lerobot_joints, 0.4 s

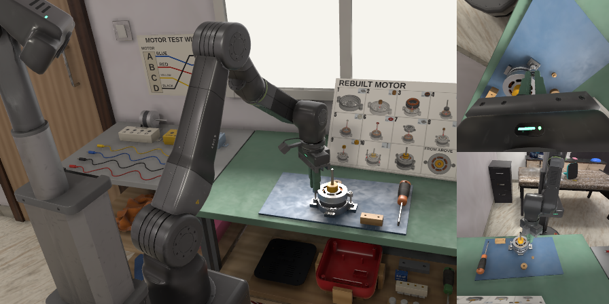R joints 11 43 85 0 52 33, 550 -163 78, 0 0 -100, 69 73 0, 7. Torso joints 394. Base. Camera -550 -576 813, 75 48 -45, 48 -87 -13
{"j1.pos": 11.0, "j2.pos": 43.1, "j3.pos": 84.9, "j4.pos": -0.3, "j5.pos": 51.8, "j6.pos": 32.5, "grip.pos": 7, "t1.pos": 394.4, "forward.pos": 0.0, "left.pos": 0.0, "turn_left.pos": 0.0}

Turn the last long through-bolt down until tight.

{"j1.pos": 11.0, "j2.pos": 43.1, "j3.pos": 85.1, "j4.pos": -0.1, "j5.pos": 51.6, "j6.pos": 88.9, "grip.pos": 0, "t1.pos": 394.3, "forward.pos": 0.0, "left.pos": -0.1, "turn_left.pos": 0.0}
